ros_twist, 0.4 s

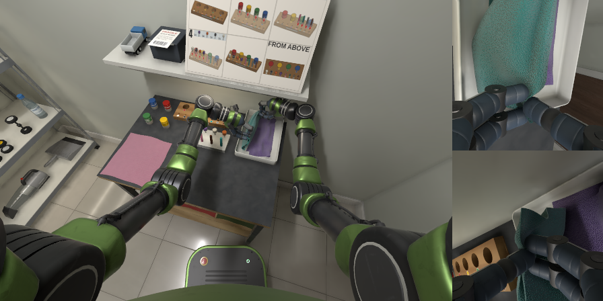R 771 -176 105, 52 42 -74, -41 -64 -65, 0, tips 0 -2 141, 12 6 145, -12 7 145. L 619 -96 106, -9 -57 -82, -23 -79 58, 0, tips 0 5 141, 12 -8 145, -12 -6 144. Base. Head 0 57. Camera 105 -1 787, 54 0 -84, 0 -100 0

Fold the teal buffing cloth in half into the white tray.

right_twist: {linear: {x: -0.015, y: -0.025, z: -0.045}, angular: {x: -0.21, y: 0.06, z: 0.03}}
right_gripper: {position: 0.000}
right_thumb: {thumb_x: 0.000, thumb_y: 0.000, thumb_z: 0.000}
right_index: {index_x: 0.000, index_y: 0.000, index_z: 0.000}
right_middle: {middle_x: 0.000, middle_y: 0.000, middle_z: 0.000}
left_twist: {linear: {x: -0.022, y: -0.037, z: -0.044}, angular: {x: 0.23, y: -0.08, z: 0.00}}
left_gripper: {position: 0.000}
left_thumb: {thumb_x: 0.000, thumb_y: 0.000, thumb_z: 0.000}
left_index: {index_x: 0.000, index_y: 0.000, index_z: 0.000}
left_middle: {middle_x: 0.000, middle_y: 0.000, middle_z: 0.000}
cmd_vel: {linear: {x: 0.000, y: 0.000}, angular: {z: 0.000}}
head: {pan: 0.00, tilt: 0.00}
